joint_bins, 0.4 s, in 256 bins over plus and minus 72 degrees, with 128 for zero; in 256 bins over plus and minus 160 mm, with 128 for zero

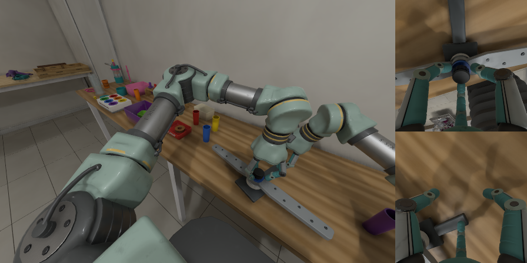R joints 85 10 -74 71 -124 96 -69, 600 62 907, 13 38 -92, 20 -92 -35, 92, tips 0 -54 147, 47 27 147, -47 27 147. L joints 107 26 -96 111 -108 103 -33, 432 80 937, 0 0 -100, 11 -99 0, 42, tips 0 29 147, 25 -15 147, -25 -14 147. Torso joints 264. Base. Camera 91 57 1314, 61 51 -60, 64 -77 0

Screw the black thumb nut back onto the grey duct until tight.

128 128 128 128 128 128 128 185 128 128 128 128 128 128 128 128 128 123 128 135 128 121 137 208 74 128 128 128 128 128 128 128 128 128 128 128 128 128
